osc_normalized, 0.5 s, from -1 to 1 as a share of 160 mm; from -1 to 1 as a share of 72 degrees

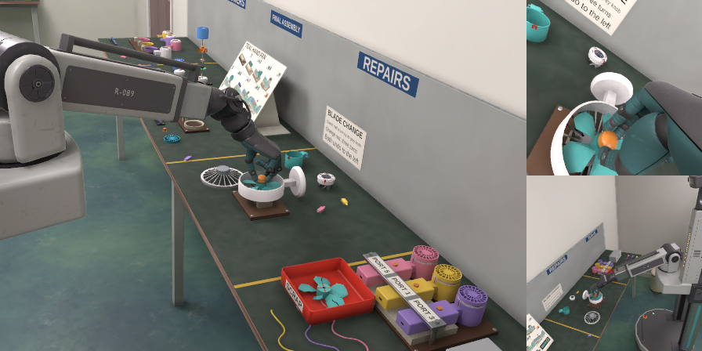R 662 90 86, -1 1 -100, 88 -48 -1, 16, tips 14 30 122, 24 60 122, 6 61 122, -8 29 65, -16 31 57. Base. Camera -156 -884 712, 58 69 -44, 79 -62 7

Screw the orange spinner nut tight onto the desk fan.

[-0.011, -0.007, 0.000, -0.005, -0.011, -0.792, 0.98, 0.000, 0.000, 0.000, 0.000, 0.000, 0.000, 0.000, 0.000, 0.000, 0.000, 0.000, 0.000, 0.000, 0.000, 0.000, 0.000, 0.000, 0.000]
